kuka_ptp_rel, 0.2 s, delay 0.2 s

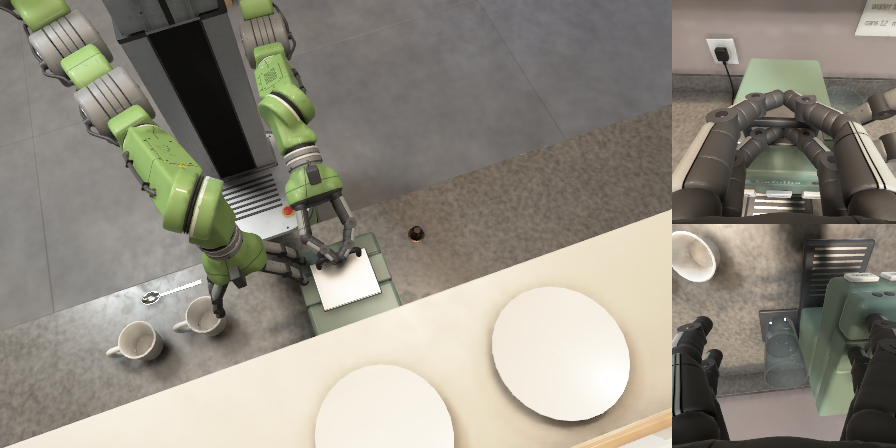R joints -19 63 18 32 136 129 64, 704 31 242, 17 10 -98, 0 99 10, 126, tips 18 -74 147, 18 81 144, -18 74 147, -18 -74 147. L joints -4 -16 74 63 159 59 -101, 711 169 282, 94 0 -34, 0 -100 0, 0, tips 18 5 147, 18 -7 147, -18 -7 147, -18 5 147. Torso joints 758. Camera 1020 112 1088, -41 8 -91, 33 94 -6

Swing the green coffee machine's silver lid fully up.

R: PTP_REL {A1 -0.04, A2 -0.04, A3 0.12, A4 0.03, A5 -0.09, A6 0.13, A7 -0.03}
R: GRIP(122.3)
R: SET_index({index_x 0.0, index_y -2.3, index_z 1.3})
L: PTP_REL {A1 0.02, A2 1.46, A3 1.85, A4 -1.27, A5 -0.99, A6 4.37, A7 -1.53}
L: SET_thumb({thumb_x 0.0, thumb_y 1.7, thumb_z 0.8})
L: SET_middle({middle_x 0.0, middle_y -1.1, middle_z 0.1})
